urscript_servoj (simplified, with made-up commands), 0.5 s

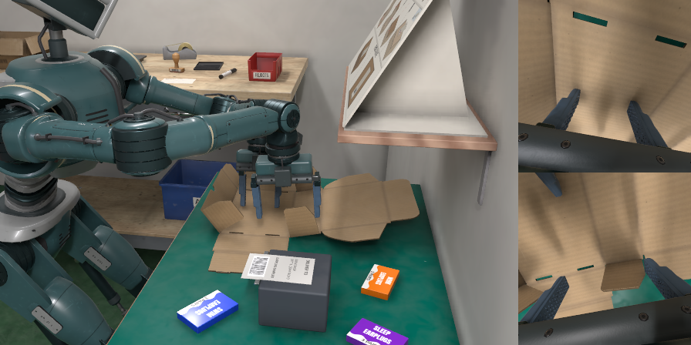R joints 97 26 -97 80 -86 83 -37, 547 -114 60, 8 1 -100, 100 1 8, 110. L joints 66 20 -64 93 74 -92 -24, 470 11 17, 1 -28 -96, 100 2 0, 69. Torso joints 272. Base. Camera 629 -1094 568, -13 91 -39, 99 14 -1
right: servoj([1.6952, 0.4501, -1.7011, 1.3910, -1.5046, 1.4553, -0.6512])
right: rq_move(0)
left: servoj([1.1541, 0.3540, -1.1150, 1.6160, 1.2944, -1.6110, -0.4152])
left: rq_move(94)
set_torso([0.272])
set_base([0.000, 0.000, 0.0000])

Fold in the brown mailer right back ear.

right: servoj([1.7173, 0.4196, -1.6656, 1.3180, -1.3418, 1.6349, -0.6878])
left: servoj([1.1351, 0.3541, -1.1337, 1.6076, 1.2732, -1.5929, -0.4238])
set_torso([0.271])
set_base([0.000, 0.000, -0.0001])
